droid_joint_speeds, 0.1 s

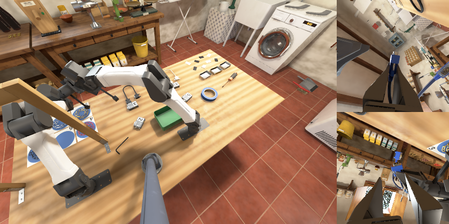R joints 50 39 60 30 123 -8, 502 81 161, 83 16 -53, -43 79 -44, 52. L joints 1 49 93 -75 17 58, 568 122 135, 26 -96 12, 80 15 -58, 14. Camera -100 -34 630, 46 -26 -85, -49 -87 0

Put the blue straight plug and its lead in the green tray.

[0.00, 0.05, -0.10, 0.01, 0.00, 0.00, 0.31, 0.00, 0.00, 0.00, 0.00, 0.00, 0.00, 0.88]
